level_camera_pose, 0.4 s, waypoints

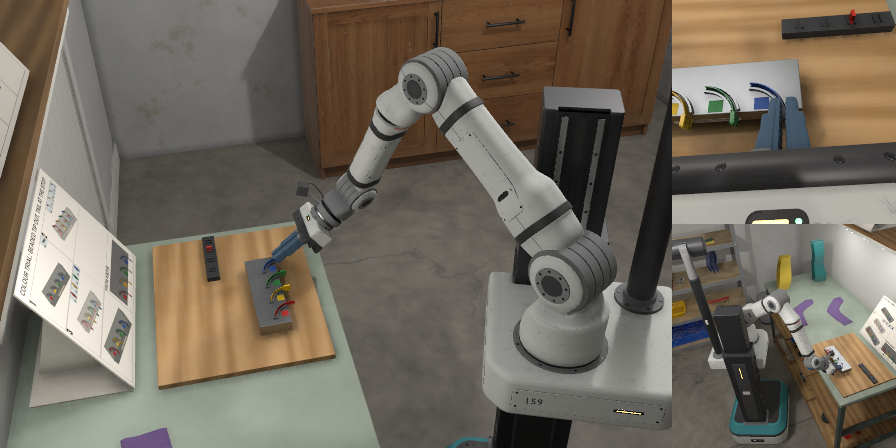R -162 1042 1375, -77 60 -19, -24 0 97, 4. Base. Camera 1877, -2 57 82, 100 4 0
R459761594423560481476500597004 B500500500

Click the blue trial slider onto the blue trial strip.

R460761594422560481476500597000
